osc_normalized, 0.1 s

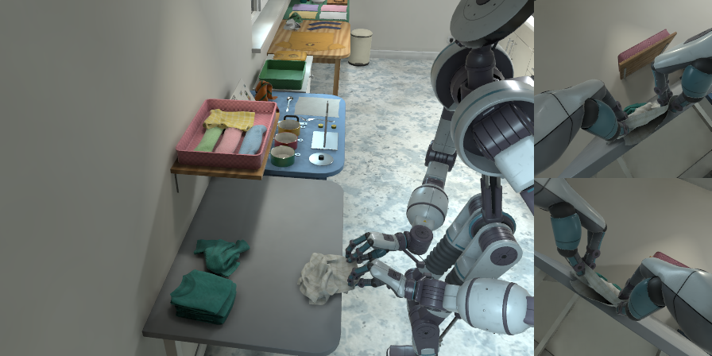R 350 82 763, 77 21 -60, 58 16 80, 0, tips 20 47 154, 29 64 155, 4 61 155. L 344 204 782, 74 -18 -65, -63 17 -76, 0, tips 21 -50 154, 31 -62 155, 7 -60 155. Base. Camera 456 1285 1892, 13 -82 -56, -99 -15 -1

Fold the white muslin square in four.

[0.000, 0.000, 0.000, 0.000, 0.000, 0.000, 1.00, 0.000, 0.000, 0.000, 0.000, 0.000, 0.000, 0.000, 0.000, 0.000, 0.019, -0.001, 0.002, 0.007, 0.014, -0.001, 1.00, 0.000, 0.000, 0.000, 0.000, 0.000, 0.000, 0.000, 0.000, 0.000, 0.000, 0.000, 0.000]
